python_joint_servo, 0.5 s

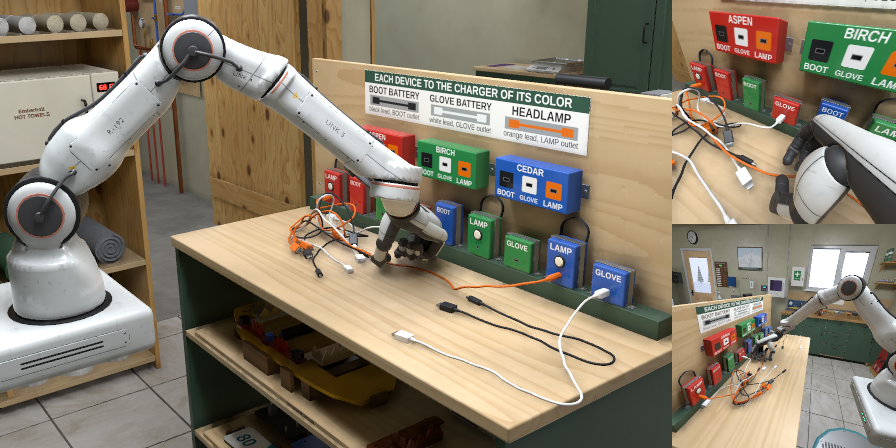R joints 27 40 92 -103 -55 123, 704 -112 8, -5 44 -90, 99 16 2, 7, tips 24 46 154, 25 88 156, 9 61 105, -14 57 94, -30 56 85. Torso joints 517. Base. Camera -276 -1300 570, 55 78 -30, 81 -58 -2
arm.servo_j([0.466, 0.695, 1.599, -1.793, -0.952, 2.143])
arm.gripper.move(0.007)
arm.move_thumb(0.024, 0.046, 0.154)
arm.move_index(0.025, 0.088, 0.156)
arm.move_middle(0.009, 0.061, 0.105)
arm.move_ring(-0.014, 0.057, 0.094)
arm.move_little(-0.030, 0.056, 0.085)
torso.move(0.517)
base.move(0.000, 0.000, 0.000)

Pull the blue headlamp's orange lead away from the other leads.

arm.servo_j([0.466, 0.714, 1.601, -1.775, -0.934, 2.116])
arm.gripper.move(0.006)
arm.move_thumb(0.024, 0.047, 0.155)
arm.move_index(0.025, 0.087, 0.157)
arm.move_middle(0.009, 0.061, 0.106)
